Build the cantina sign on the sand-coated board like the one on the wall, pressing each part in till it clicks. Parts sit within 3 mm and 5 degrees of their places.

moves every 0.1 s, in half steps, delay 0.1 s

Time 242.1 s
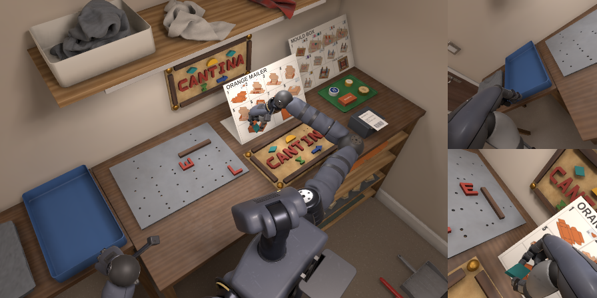C550 R533779517501600500417501556011t515528624i515564625m507545563r490542556l478541551e614749459 L419750348500600500573500432096t515512623i521394624m504394625r487393622l472396602e420741262

R590512526500536498500
R589516528500538498500e536486462
R589520530500538500500
R589524532500536500500
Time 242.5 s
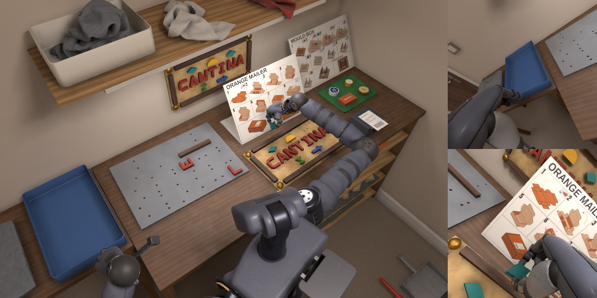C550 R552782523501600500436501577011t515528624i515564625m507545563r490542556l478541551e623744450 L419750347500600500573500432096t515512623i521394624m504394625r487393622l472396602e420741262

R591526532500536500500
R589526534500536500500
R589526536500536500500
R589528536500536500500
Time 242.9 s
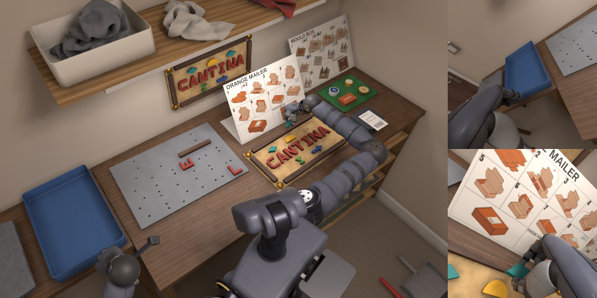C550 R572788530500600499459501591011t515528624i515564625m507545563r490542556l478541551e628741443 L419750347500600500573500432096t515512623i521394624m504394625r487393622l472396602e420741262

R589530536500536500500
R583536535500534498500
R558540524502526498500
R533540514502514500500
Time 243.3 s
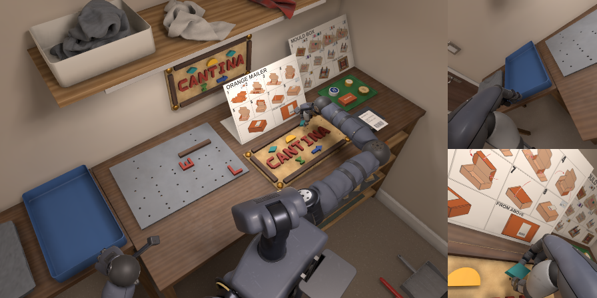C550 R590795538500600499484501599011t515528624i515564625m507545563r490542556l478541551e629739442 L419750347500600500573500432096t515512623i521394624m504394625r487393622l472396602e420741262

R513526506500506500500
hold
hold
hold
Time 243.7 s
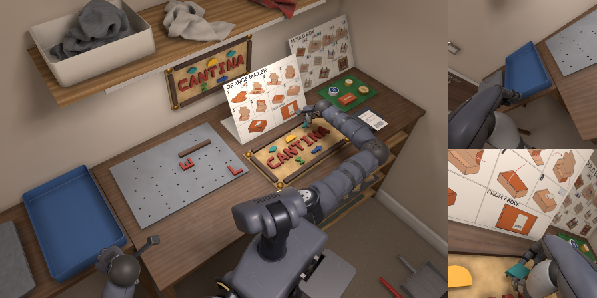C550 R593800539500600499488501599011t515528624i515564625m507545563r490542556l478541551e628739442 L419750348500600500573500432096t515512623i521394624m504394625r487393622l472396602e420741262

hold
R502508498
R504516498
R504520500500498500500
R504518502
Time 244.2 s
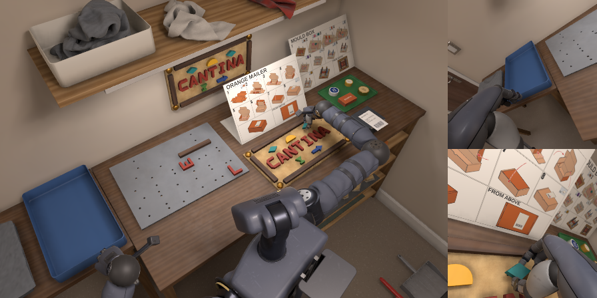C550 R593801538500600499488501599011t515528624i515564625m507545563r490542556l478541551e628739442 L419750347500600500573500432096t515512623i521394624m504394625r487393622l472396602e420741262

R504514502
R504510502
R502510502
R500512500
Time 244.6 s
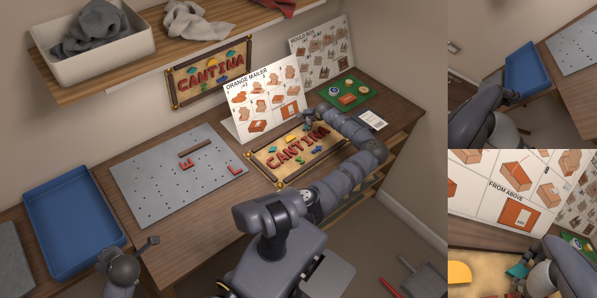C550 R594804539500600499487501599011t515528624i515564625m507545563r490542556l478541551e628740443 L419750348500600500573500432096t515512623i521394624m504394625r487393622l472396602e420741262

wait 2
R500502500
hold
Rt501512497i502489497
Rt500504499i501496499
R500500500t500499500i500501500
R500498500t500498500i500502500
R500496500t500497500i500503500
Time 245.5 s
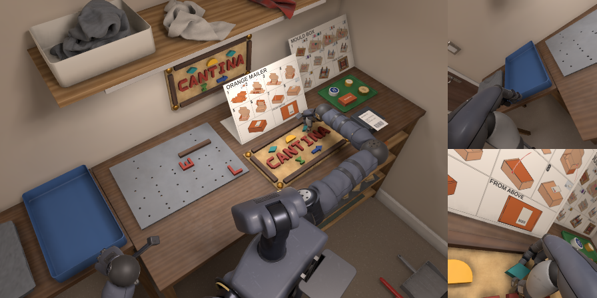C550 R594806539500600499487501599013t515527624i515566625m507545563r490542556l478541551e628740443 L419750347500600500573500432096t515512623i521394624m504394625r487393622l472396602e420741262

R500486502494500497500t500497500i500503500
R500476502486500496500
R500474500484500498500m500499505r500499502l500499502
R501478492484500498500i500501500m500498507r500498506l500498505
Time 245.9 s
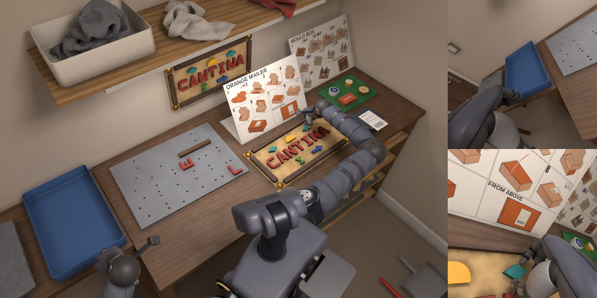C550 R594802539502600493487507599018t515524624i515569625m507545563r490542556l478541551e627740445 L419750347500600500573500432096t515512623i521394624m504394625r487393622l472396602e420741262

R502488478482500498500m500498508r500500505l500499504
R501498470484500498500m500500503r500499503
R502506478490500499500m500500502r500500502l500500502
R501512490m500500502r500500502
